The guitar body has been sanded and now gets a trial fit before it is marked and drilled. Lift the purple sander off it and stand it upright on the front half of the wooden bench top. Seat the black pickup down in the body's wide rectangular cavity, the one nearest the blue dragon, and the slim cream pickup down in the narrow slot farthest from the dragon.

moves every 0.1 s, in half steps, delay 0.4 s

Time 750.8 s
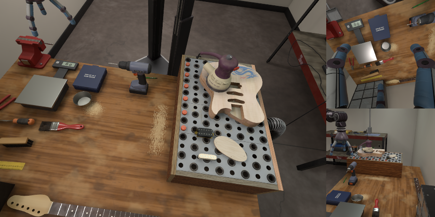C558 R393605411500600500561500421142t500418647i571541647m429541647e405543432

hold
R516500498t500506500i495497500m505497500
R542500495497496500500t500512500i490494500m510494500
R577500488494494499500t500511500i490494500m510494500
R609500484493490498500t500509499i491495499m509495499
R630500482490490497500t500506500i491495500m509495500
R641498479490490497500t500505500i497498500m504498500
R644498479490490497500t500505500i497498500m503498500
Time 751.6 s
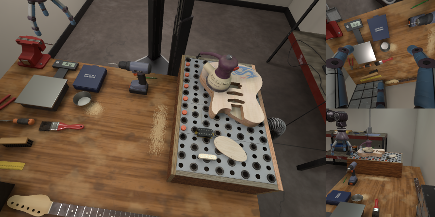C558 R398605410500600499562499421126t500429647i561535647m439535647e410543432

R645498481490488497500t500502501i490494500m510494500
R645498481490488497500t500498500i498499500m502499500
R645498481490488497500t500502500
R644498479491488495500
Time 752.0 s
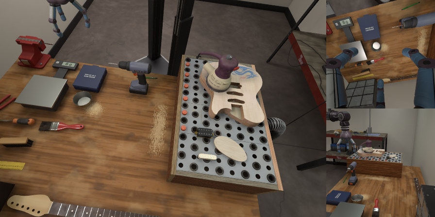C558 R419605406501600494566495425110t500437647i555531647m446531647e427543433

R644498479491488495500
R645496478489488496500
R646496480490488497500
R646496480490488497500
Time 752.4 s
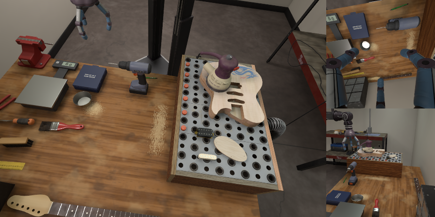C558 R441604403503599490571491430105t500438647i552530647m448530647e446543434

R644496479490488497500
R644496479490488497500
R644496479489490496500
R645496481491490495500
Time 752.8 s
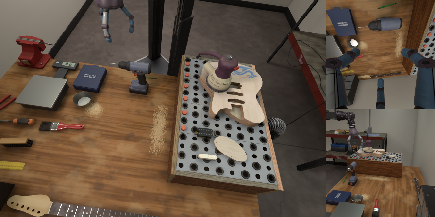C558 R464604400505599485575486435105t500439647i552530647m448530647e464543434

R644494479491488495500
R644494479492488496500
R644494479490488497500
R645494481490488497500
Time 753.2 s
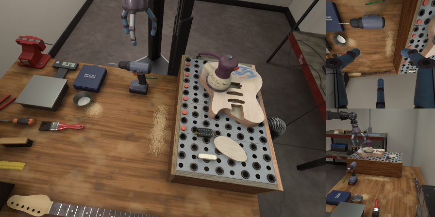C558 R486603396507598480578482440105t500439647i552530647m448530647e481543433

R645494481489488496500
R644494479489488496500
R644494479489488496500
R645494478490488497500
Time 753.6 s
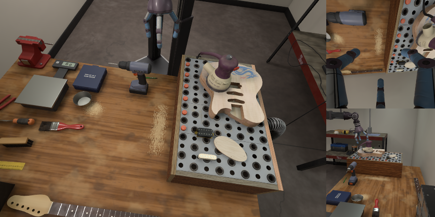C558 R509602392510597476582478446105t500439647i552530647m448530647e499543432

R645494478492488496500
R645494478492488496500
R645492481492488496500
R645492481490488497500
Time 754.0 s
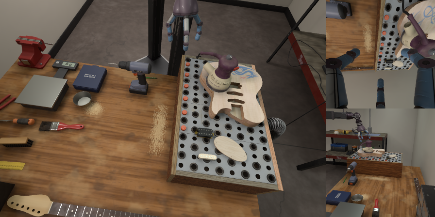C558 R531602389513595471584474453105t500439647i552530647m448530647e516543430

R645492481490488497500
R630492482490490497500
R609494484492492496500
R575496489495494496500
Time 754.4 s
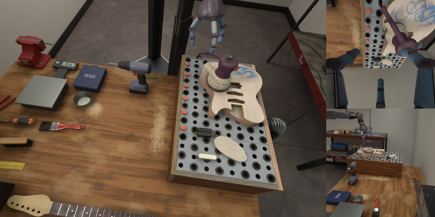C558 R554601385516593468587471459105t500439647i552530647m448530647e534543428

hold
hold
hold
hold
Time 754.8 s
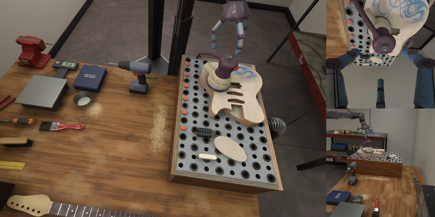C558 R572599382519592465588469465105t500439647i552530647m448530647e549543426

hold
R500504500
R500516500e501516502
R500532500e501534502
R500550500e502546499
R500566500e504556495
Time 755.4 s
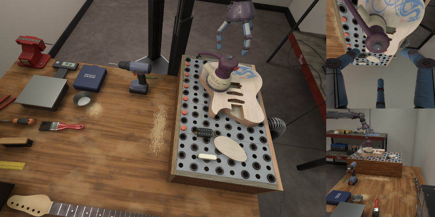C558 R575599382520591465588468466105t500439647i552530647m448530647e551543426

R500574500e505562494
R500574500e504562495
R500574500e503562498
R500572500e502562499
